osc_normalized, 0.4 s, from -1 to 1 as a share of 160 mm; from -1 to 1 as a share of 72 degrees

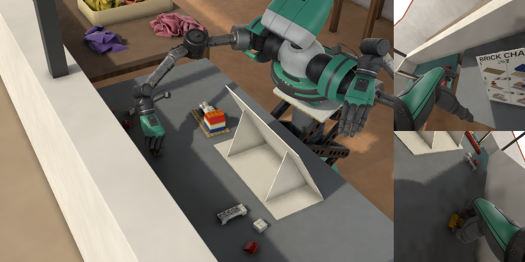R 715 -132 21, 17 -2 -99, 8 100 0, 13, tips 15 28 124, 16 69 125, 7 44 69, -10 40 61, -21 40 55. L 390 423 337, 0 0 -100, -91 -42 0, 96, tips 15 12 123, 21 -106 124, 4 -106 125, -13 -107 122, -28 -104 102. Base. Camera 1432 1006 1189, -49 -60 -63, -78 63 0

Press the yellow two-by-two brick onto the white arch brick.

[-0.299, -0.065, 0.253, 0.003, 0.001, 0.165, 1.00, 0.000, 0.000, 0.000, 0.000, -0.008, -0.002, 0.000, 0.000, -0.019, 0.000, 0.003, -0.018, -0.002, 0.007, -0.014, 0.000, 0.000, 0.000, 0.000, 0.000, 0.000, -1.00, 0.000, 0.000, 0.000, 0.000, 0.000, 0.000, 0.000, 0.000, 0.000, 0.000, 0.000, 0.000, 0.000, 0.000, 0.000, 0.000, 0.000, 0.000]
